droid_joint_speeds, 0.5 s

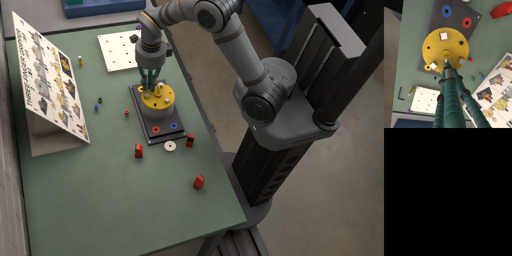R joints -46 98 38 97 -14 52 139, 414 -201 112, 0 0 -100, 42 91 0, 17. Torso joints 807. Base. Camera 679 626 1138, -28 -49 -82, -93 33 12

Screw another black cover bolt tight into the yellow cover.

[0.15, -0.15, -0.07, 0.13, 0.03, -0.06, -2.24, 0.87, -0.003, 0.000, 0.000, 0.000]
